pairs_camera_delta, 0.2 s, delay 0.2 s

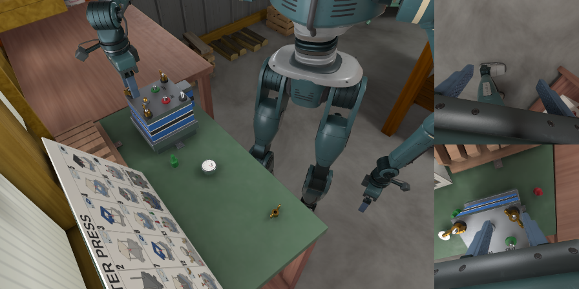R -244 -161 817, 7 65 76, -55 -61 57, 52. L 594 212 1135, 7 64 76, -60 63 -48, 110. Camera 1533, -7 -65 -75

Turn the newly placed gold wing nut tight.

R: position x=+31 y=+9 z=-11 rotation rx=-1.0 ry=-7.9 rz=-9.4 | L: position x=+0 y=+0 z=+0
